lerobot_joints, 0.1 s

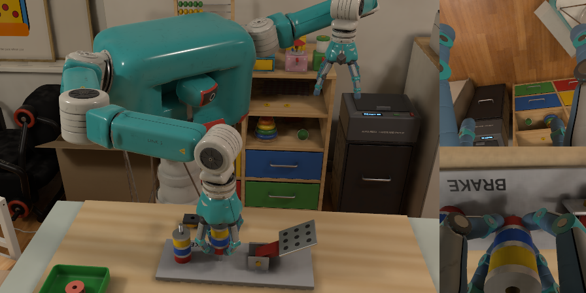R joints 95 41 -79 60 98 -89 32, 608 -206 62, 0 -1 -100, 99 12 0, 28, tips 0 -21 122, 21 0 122, 0 21 122, -20 0 122. L joints 94 91 -61 126 -64 98 -31, 353 322 182, 0 0 -100, 0 -100 0, 126, tips 0 73 123, 73 0 123, 0 -73 123, -73 0 123. Torso joints 295. Camera 1215 -562 684, -75 44 -50, 52 86 -2
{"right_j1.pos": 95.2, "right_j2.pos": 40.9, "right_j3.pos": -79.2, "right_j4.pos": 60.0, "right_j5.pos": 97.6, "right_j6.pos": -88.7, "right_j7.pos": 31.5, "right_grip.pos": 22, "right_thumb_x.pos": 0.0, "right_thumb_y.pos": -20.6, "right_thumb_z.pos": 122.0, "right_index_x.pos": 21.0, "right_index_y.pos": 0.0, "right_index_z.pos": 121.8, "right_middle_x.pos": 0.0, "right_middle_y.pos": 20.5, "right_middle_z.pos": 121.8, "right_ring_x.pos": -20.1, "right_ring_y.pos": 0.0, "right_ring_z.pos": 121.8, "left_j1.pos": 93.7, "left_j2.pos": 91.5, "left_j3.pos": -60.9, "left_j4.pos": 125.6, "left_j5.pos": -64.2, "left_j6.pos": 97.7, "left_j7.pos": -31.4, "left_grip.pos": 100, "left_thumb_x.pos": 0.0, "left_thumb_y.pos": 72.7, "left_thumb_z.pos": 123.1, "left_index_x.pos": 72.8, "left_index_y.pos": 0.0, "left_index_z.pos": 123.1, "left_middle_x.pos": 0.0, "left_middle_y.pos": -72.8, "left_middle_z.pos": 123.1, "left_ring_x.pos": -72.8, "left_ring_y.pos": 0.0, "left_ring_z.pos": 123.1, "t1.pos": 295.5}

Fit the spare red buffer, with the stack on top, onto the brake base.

{"right_j1.pos": 94.9, "right_j2.pos": 40.9, "right_j3.pos": -79.2, "right_j4.pos": 60.2, "right_j5.pos": 97.4, "right_j6.pos": -88.4, "right_j7.pos": 31.6, "right_grip.pos": 10, "right_thumb_x.pos": 0.0, "right_thumb_y.pos": -7.1, "right_thumb_z.pos": 115.4, "right_index_x.pos": 1.0, "right_index_y.pos": -3.0, "right_index_z.pos": 111.8, "right_middle_x.pos": 0.0, "right_middle_y.pos": 0.3, "right_middle_z.pos": 111.4, "right_ring_x.pos": -1.2, "right_ring_y.pos": -3.0, "right_ring_z.pos": 111.8, "left_j1.pos": 93.7, "left_j2.pos": 91.5, "left_j3.pos": -60.9, "left_j4.pos": 125.6, "left_j5.pos": -64.2, "left_j6.pos": 97.7, "left_j7.pos": -31.4, "left_grip.pos": 100, "left_thumb_x.pos": 0.0, "left_thumb_y.pos": 72.7, "left_thumb_z.pos": 123.1, "left_index_x.pos": 72.8, "left_index_y.pos": 0.0, "left_index_z.pos": 123.1, "left_middle_x.pos": 0.0, "left_middle_y.pos": -72.8, "left_middle_z.pos": 123.1, "left_ring_x.pos": -72.8, "left_ring_y.pos": 0.0, "left_ring_z.pos": 123.1, "t1.pos": 295.5}
